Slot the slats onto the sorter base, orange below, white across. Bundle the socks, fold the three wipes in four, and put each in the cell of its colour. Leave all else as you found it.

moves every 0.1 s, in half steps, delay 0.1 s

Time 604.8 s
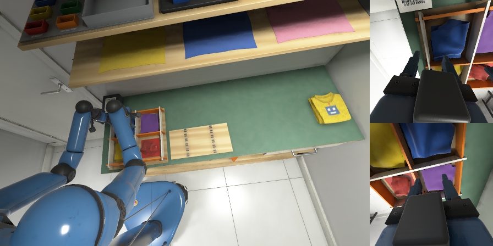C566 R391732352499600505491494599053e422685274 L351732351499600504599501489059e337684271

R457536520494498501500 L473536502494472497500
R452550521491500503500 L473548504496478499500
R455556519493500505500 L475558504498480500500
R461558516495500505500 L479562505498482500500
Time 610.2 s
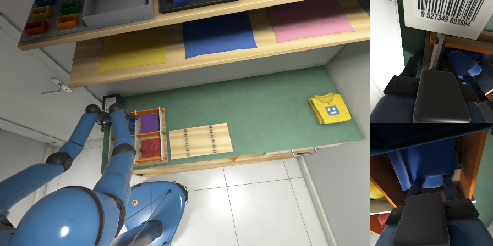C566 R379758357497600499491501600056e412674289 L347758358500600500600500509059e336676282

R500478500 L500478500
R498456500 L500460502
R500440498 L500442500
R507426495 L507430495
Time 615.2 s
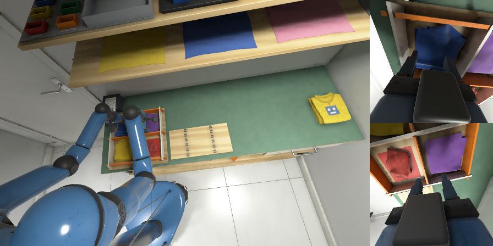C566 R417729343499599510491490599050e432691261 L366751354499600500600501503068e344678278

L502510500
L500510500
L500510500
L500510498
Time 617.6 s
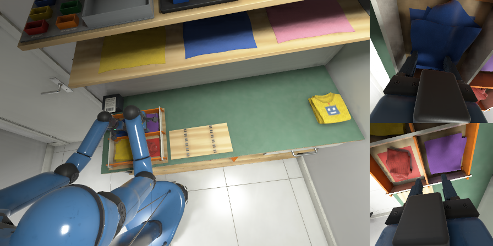C566 R417729343499599510491490599050e432691261 L367757344499600500600501502068e343684269

L501498490
L502498488
L500500488
L500500488
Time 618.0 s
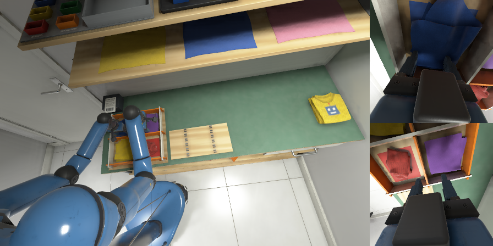C566 R417729343499599510491490599050e432691261 L367757342499600500600501502068e342685267

L502498488
L501498492
hold
hold
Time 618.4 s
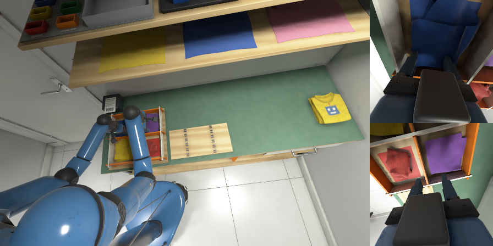C566 R417729343499599510491490599050e432691261 L367756340499600500600501502068e342686265

hold
L500502500
L500506498
L500510498
L500512498
L498514498
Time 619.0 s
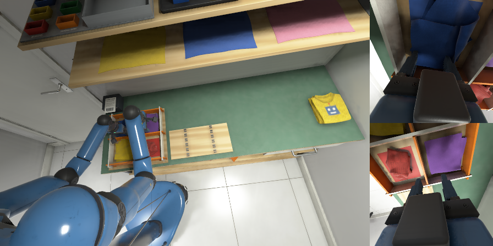C566 R417729343499599510491490599050e432691261 L367758340500600500600500502068e342686266

hold
hold
hold
hold
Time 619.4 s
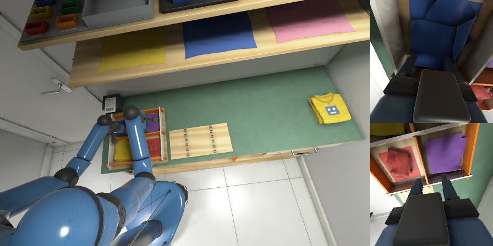C566 R417729342499599511491489599050e432691261 L367758340500600501600500502068e342686266

hold
hold
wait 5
L500470500
L500440498
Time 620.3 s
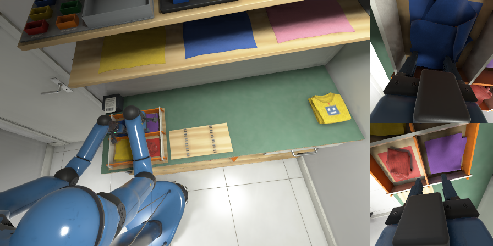C566 R417729342499599510491489599050e432691261 L367757340499600500600501502068e342686265

L501426494500498500500
L501426480500496500503
L501442454500492500500
L500466433498488500500
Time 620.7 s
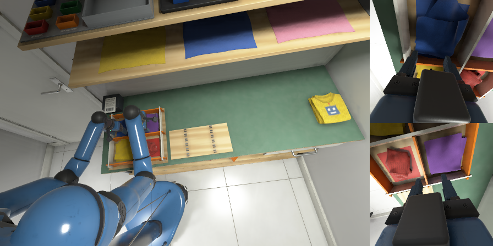C566 R417729343499599510491490599050e432691261 L367741335500600501600500506068e341688260

L499484451
hold
hold
hold
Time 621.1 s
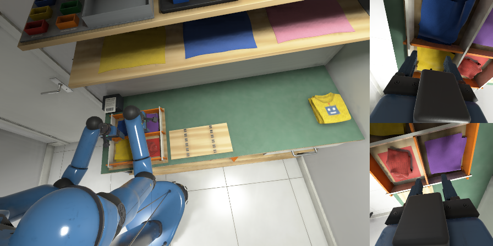C566 R417729342499599510491490599050e432691261 L367738329500600500600500509071e339690255

hold
hold
L500498498
hold
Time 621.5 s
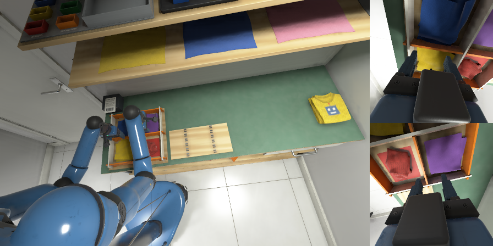C566 R417729343499599510491490599050e432691261 L367739329500600500600500509071e339690255

hold
L501498504502504500500
L503496509502510502500
L506494515502518502500
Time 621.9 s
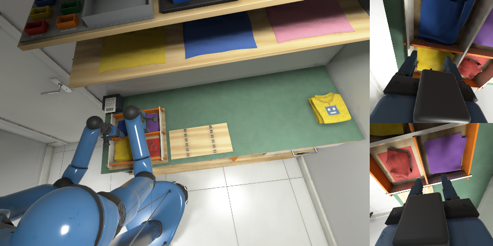C566 R417729343499599510491490599050e432691261 L367738330499600500600501505071e340690256

L507492519502524502497
L509488524504528503500
L508488526504532503500
L510488528502534502500
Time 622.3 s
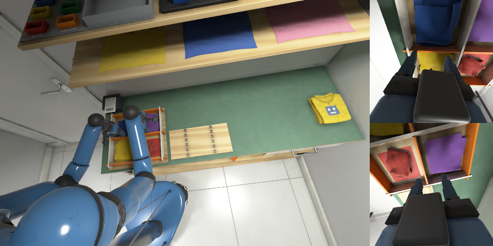C566 R417729343499599510491490599050e432691261 L369736334498600502599503487071e342688260

L510486528502534502497
L510486528504534503500
L510488528504534503500
L510488528504534503500
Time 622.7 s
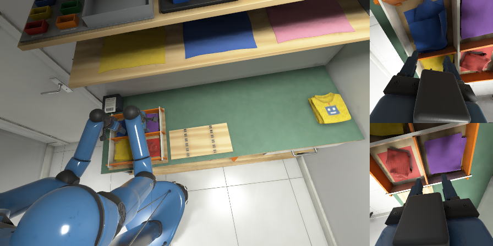C566 R417729343499599510491490599050e432691261 L371733342497600505591505459066e344686265

L510486528504534503500
L510486528504534503500
L512488526504534503497
L512488526504534503500
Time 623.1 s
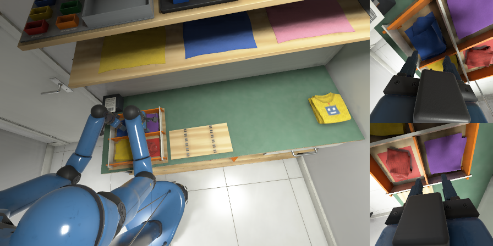C566 R417729343499599510491490599050e432691261 L373731347496600508579508439066e346683269

L510486528504534503500
L510488528504534503500
L510488528504534503497
L509488524502530502500
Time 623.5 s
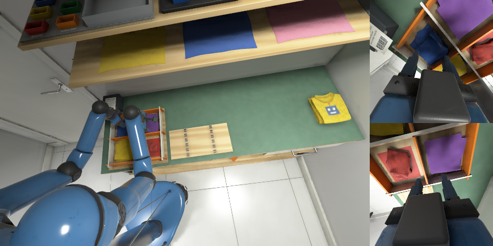C566 R417729343499599510491490599050e432691261 L376728354497599512557511419061e348680274

L507488521502526500500
L506492515502520500500
L504494511502512500500
L503498505502506500500
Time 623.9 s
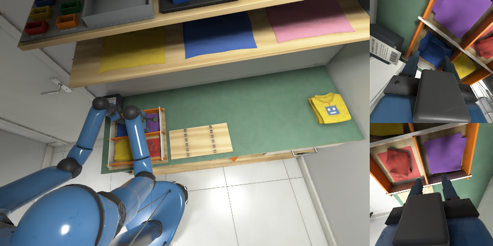C566 R417729343499599510491490599050e432691261 L377726358499599513544513411061e349678276

hold
hold
L500498500
hold
hold
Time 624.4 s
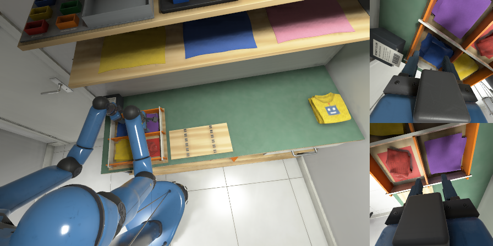C566 R417729343499599510491490599050e432691261 L378726358499599514543513411061e349678276

hold
R494498501500496500500 L494498497500502500500
R487496506500490500500 L486498496
R480494511500482498500 L477496494500504502500
R476492515500476498500 L471494494502506502497
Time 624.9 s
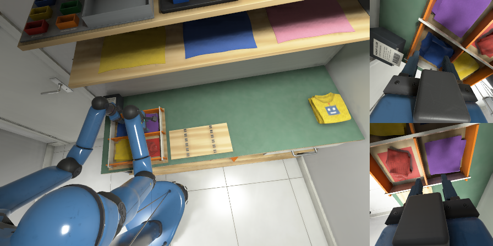C566 R415728344499599510485490598050e431691263 L376726357499599514542513410061e347679275

R471490516498472498500 L465492491502506502500
R467490519499470496500 L461492490502508502500
R465490519501468496500 L459490490502508500500
R465488519500466498500 L459492490500508500497
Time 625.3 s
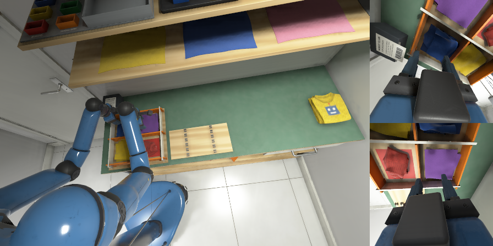C566 R408727348499600509464491593050e428689268 L368724356498599516536515408058e343682272

R465488519500466498500 L461492490502508502500
R466490521501468496500 L461492490502508502500
R464490521501468496500 L459492490502508502500
R465490519498468498497 L459492490502508502500
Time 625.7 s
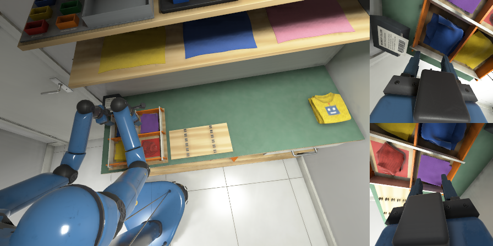C566 R399724353500600509438493578050e424686274 L358722353498599517530517406056e340685268

R463492519498468498500 L463494490500508502500
R461492520500468498500 L465496493500508502497
R461492520500466498500 L467496493500508502500
R459494520498466498500 L469496491500508502500
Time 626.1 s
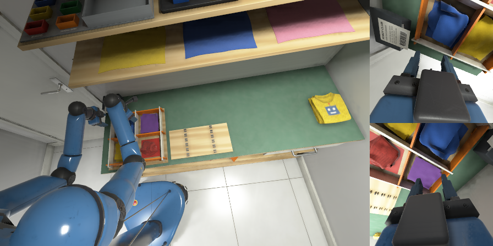C566 R392723356499600508423494563047e420682280 L350721351498598517524517404056e336686266

R459494520498468498500 L471496494500508502500
R459494520500468498500 L469498493500508502500
R459494520500468498500 L469498493500508502500
R459496520498468498500 L469498493500506502500
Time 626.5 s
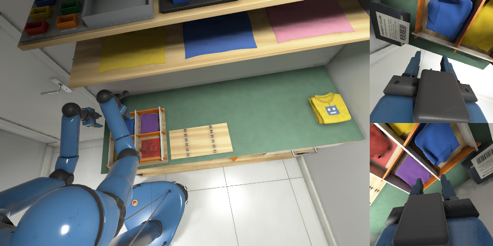C566 R383722361500600507409497541047e414677286 L344720350498598517518517403053e334687264

R459494520498468498500 L471496492500506502500
R459494520498468498500 L471496494500508500497
R463496519500470500500 L473498494500508500500
R469496516500474500500 L475498494500506502500
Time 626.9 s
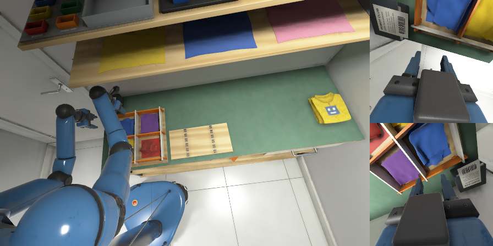C566 R373721366500600506402499518047e409670292 L337720348498598517512517402053e332688263

R476496511500482500500 L483498495500504502500
R483496507500488500500 L488498496
hold
R498500500500498500500
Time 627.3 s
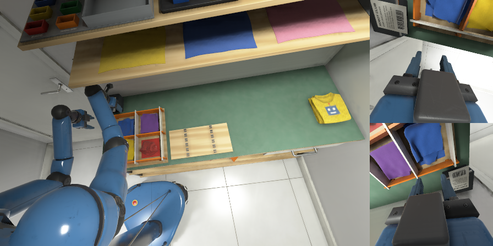C566 R368720368499600505400499505047e406667294 L333720348498598517510517402050e331688262

R500500500
L500500500500502500500
hold
hold
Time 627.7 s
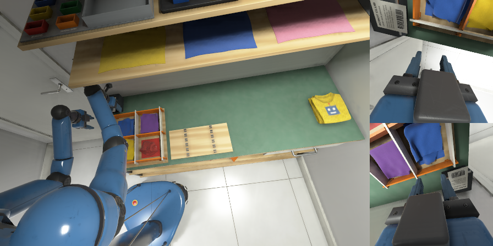C566 R368720368499600505400499505047e406667294 L333720348498599517509517402050e331688262

hold
R500510500e500510500 L500510500e500510500
R500526500e500528500 L502526500e500526500
R500540500e500540500 L500540498e500540498
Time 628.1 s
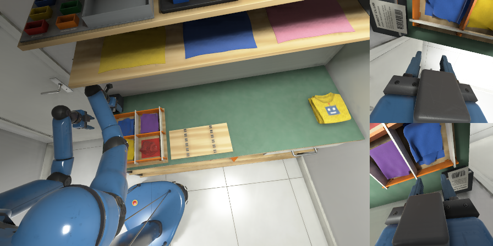C566 R368723368499600505400499505047e406670294 L333723348498598517509517402050e331691262

R500544500e500542500 L500544500e500542498
R500542500e500540500 L500542500e500540500
R500532500e500538500 L500530500e500538502
R500516498e500524500 L500514500e500522502
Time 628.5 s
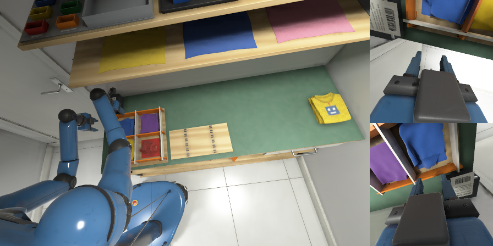C566 R368733368499600505400499505047e406679294 L333732348498599517509517402050e331700262

L500502500
hold
hold
R500500500
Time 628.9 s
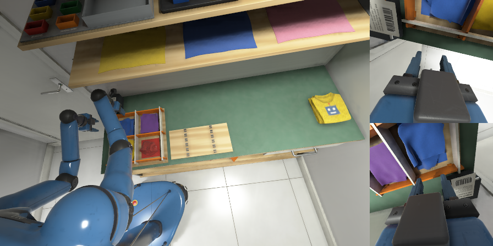C566 R368733368499600505400499505047e406679294 L333732348498598517509517402050e331701262

hold
R500508500
R500520500
R500536500
R500548500500498500500
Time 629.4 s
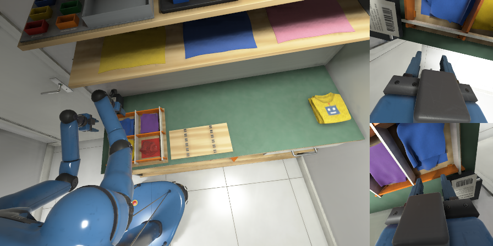C566 R368736368499600505400499505047e406679294 L333732348498599517509517402050e331701262

R500554498
R500556500
R498556500
R498554500502498500500
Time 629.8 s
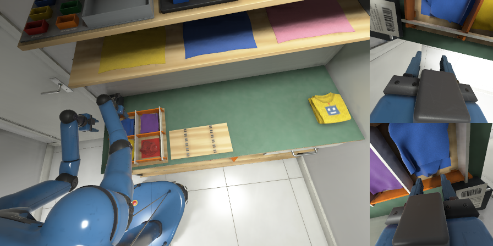C566 R368749368500600505400499504047e406678295 L333732348498599517509517402050e331701262

R500544500
R500530500
R500516500500500500500
R500506498500500500497
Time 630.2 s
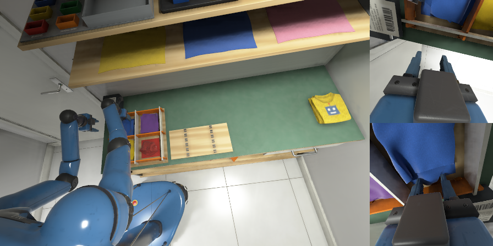C566 R368757368500600505400499503047e404676297 L333732348498599517509517402050e331701262

hold
hold
R500498500500500500496
hold
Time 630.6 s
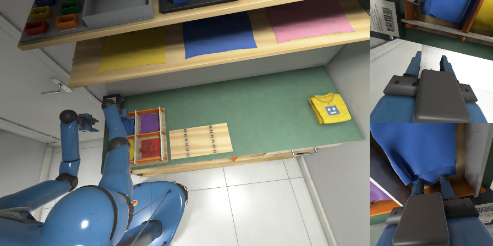C566 R368757368499600505400499503043e405676297 L333732348498599517509517402050e331701262

R500500500500500500503
hold
hold
hold
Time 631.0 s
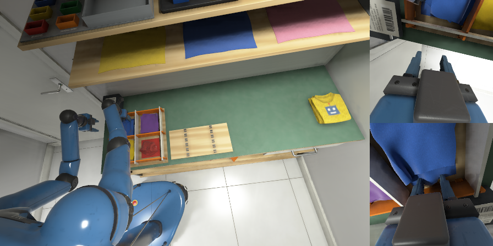C566 R368758368499600505400499503043e405676297 L333732348498599517509517402050e331701262

R500498500500500500490
R500498500500500500490
R500500500500500500490
R500500498500500500490
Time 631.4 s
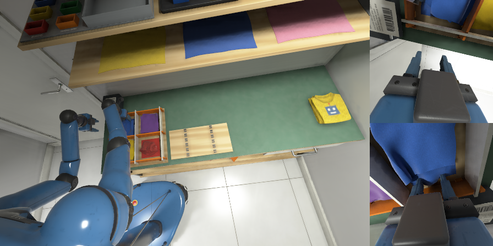C566 R368758368499600505400499503033e404676297 L333732348498599517509517402050e331701262

R500500498500500500490
R500500500500500500490
R500498500500500500490
R500498500500500500490
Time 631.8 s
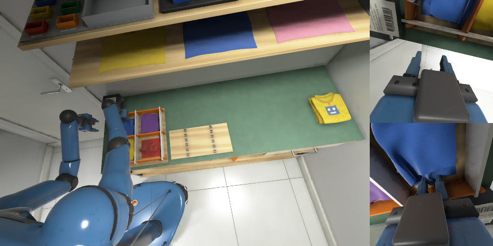C566 R368757368500600505400499503026e405676297 L333732348498599517509517402050e331701262

R500500500500500500490
R500500500500500500490
R500500500500500500490
R500500500500500500492
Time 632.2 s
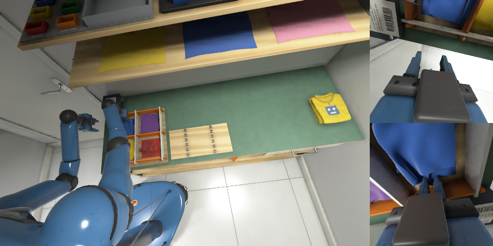C566 R368758368499600505400499503015e404676297 L333732348498599517509517402050e331701262

R500498498500500500492
R500498498500500500494
R500500500500500500494
R500500500500500500494
